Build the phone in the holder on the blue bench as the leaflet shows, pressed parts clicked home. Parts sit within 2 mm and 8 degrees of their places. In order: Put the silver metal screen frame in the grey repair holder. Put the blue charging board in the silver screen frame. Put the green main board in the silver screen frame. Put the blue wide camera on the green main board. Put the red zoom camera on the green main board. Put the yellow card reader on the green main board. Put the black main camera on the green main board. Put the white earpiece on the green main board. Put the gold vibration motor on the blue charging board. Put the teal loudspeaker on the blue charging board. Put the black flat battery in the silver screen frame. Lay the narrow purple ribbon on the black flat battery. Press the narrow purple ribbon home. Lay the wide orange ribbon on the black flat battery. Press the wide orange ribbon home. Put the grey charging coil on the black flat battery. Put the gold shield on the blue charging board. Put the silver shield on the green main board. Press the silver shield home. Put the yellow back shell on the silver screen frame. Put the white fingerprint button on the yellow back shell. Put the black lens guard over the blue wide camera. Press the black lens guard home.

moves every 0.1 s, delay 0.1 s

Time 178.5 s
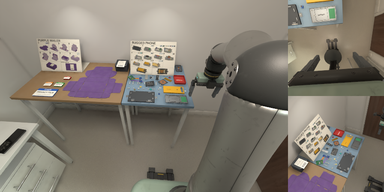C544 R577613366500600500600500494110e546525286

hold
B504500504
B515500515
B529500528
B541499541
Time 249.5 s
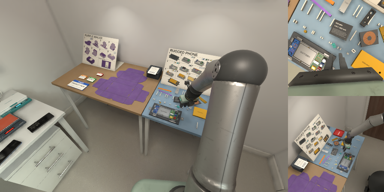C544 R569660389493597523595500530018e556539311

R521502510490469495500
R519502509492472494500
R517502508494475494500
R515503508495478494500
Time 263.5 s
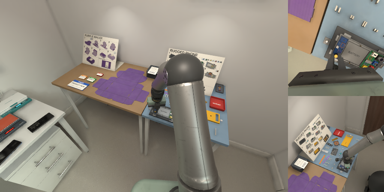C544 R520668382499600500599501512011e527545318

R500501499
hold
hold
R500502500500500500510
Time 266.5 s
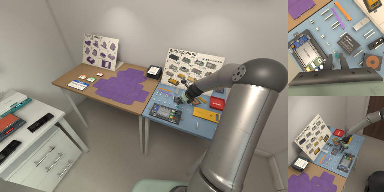C544 R564661397477592532582500558023e571545312

hold
hold
R500512499500499500500
R501523498
R500521501
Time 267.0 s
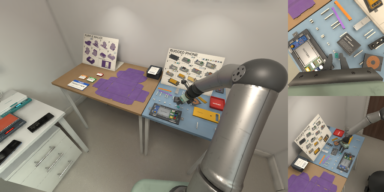C544 R564664396477592532581500558023e573547314

R498514503
R498509503
R499506502
hold
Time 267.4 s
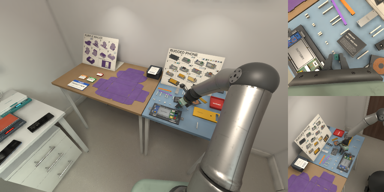C544 R563670397477592532581500558023e574550317

hold
hold
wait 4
R500499500500500500484
hold
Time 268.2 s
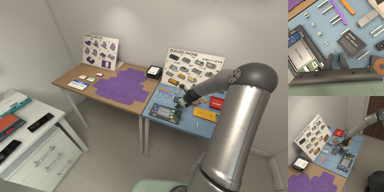C544 R563671398477592532581500558023e574551317

R500500500
hold
R500499500
R500496500
R500492500
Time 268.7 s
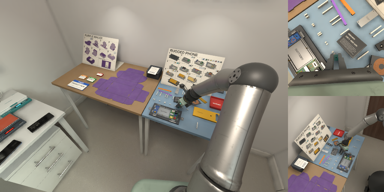C544 R563670398477592532581500558013e574550316

R500488500
R500487500
R500488500
R500490500
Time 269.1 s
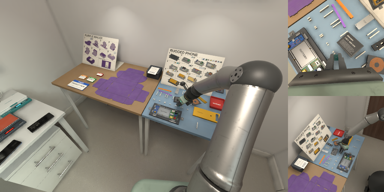C544 R563664398477592532581500558013e572547314

hold
hold
hold
R486494499500494500500
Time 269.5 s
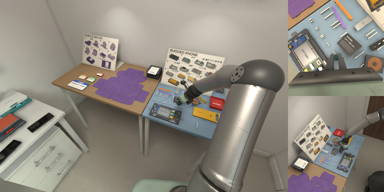C544 R563663397477592532581500558013e572546314

R471488499500488500500
R458489498500484500500
R450494498501480500500
R446500497501478500500
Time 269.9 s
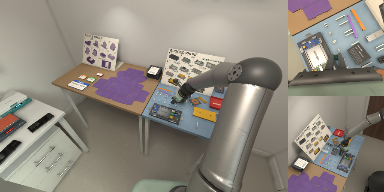C544 R546659397470592526565500576013e568545314

R448504497500479501500
R456508497500482501500
R466511498500487500500
R482508499500493500500
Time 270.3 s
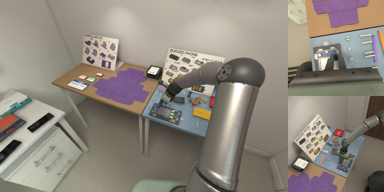C544 R526662395464592517542500591013e564549319

hold
hold
R500500500
hold
R500503500
